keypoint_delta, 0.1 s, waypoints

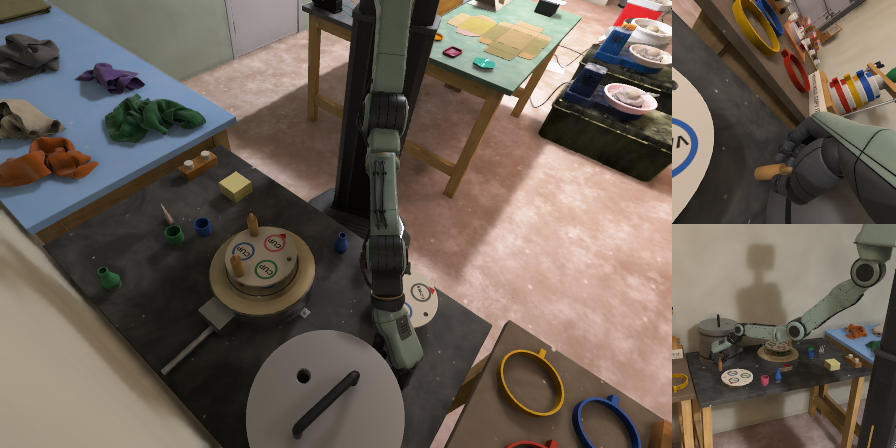R 154 755 224, -30 93 -22, 59 0 -80, 15, tips 20 38 148, 31 72 150, 8 74 150, -13 48 76. Base. Camera 816, 6 78 63, 100 -8 0

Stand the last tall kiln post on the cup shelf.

R500471499509499489491499513t501509498i499495498m501495498r500501496 B501500500
